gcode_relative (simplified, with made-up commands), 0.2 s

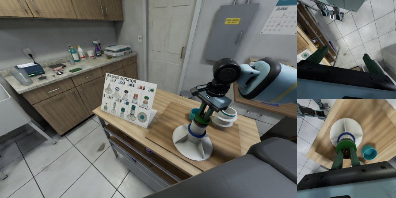R 342 -361 232, 1 0 -100, 100 3 1, 22. L 227 287 424, 0 0 -100, 0 100 0, 110. Base. Head -17 37. Camera 113 -25 564, 76 -24 -60, -30 -96 0

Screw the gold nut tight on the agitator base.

T1 G91 G1 X0.0 Y-0.8 Z-0.1 A0.0 B0.0 C-0.7 S32.9
